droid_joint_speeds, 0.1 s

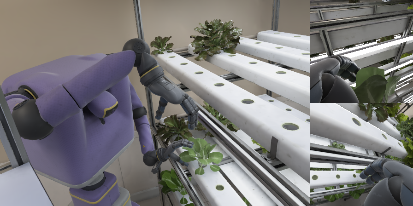R joints 105 27 -76 87 -112 94 -123, 568 -135 1251, -5 -4 -100, 100 -3 -5, 83, tips 17 -11 104, 26 92 107, 7 92 107. L joints 12 19 -57 81 -107 -75 123, 468 158 910, 97 17 -19, -18 -5 -98, 83, tips 18 17 101, 26 -91 107, 7 -91 107. Torso joints 417. Camera 836 -659 1565, -48 78 -41, 87 48 -11

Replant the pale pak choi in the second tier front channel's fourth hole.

[0.00, 0.00, 0.00, 0.00, 0.00, 0.00, 0.00, 0.00, 0.000, 0.000, 0.000, 0.000, 0.000, 0.000, 0.000, 0.000, 0.000, 0.03, -0.04, -0.01, -0.14, -0.02, -0.02, 0.08, 0.06, 0.000, 0.000, 0.000, 0.000, 0.000, 0.000, 0.000, 0.000, 0.000, 0.000]
